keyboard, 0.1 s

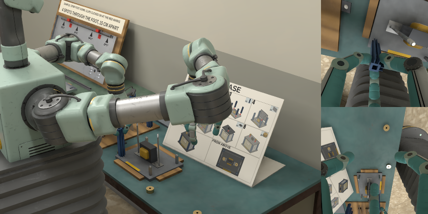R 94 662 1281, 0 100 1, -99 0 -15, 78, tips 0 -47 147, 41 23 147, -40 23 147. L -168 795 1571, 2 100 -1, 100 -2 -9, 16, tips 0 17 146, 13 -7 146, -14 -8 146. Base. Camera 909, -1 41 91, 100 3 0

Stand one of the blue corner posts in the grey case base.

L> r5 z5 thumb 0 2 0 index 2 -1 0 middle -1 -1 0
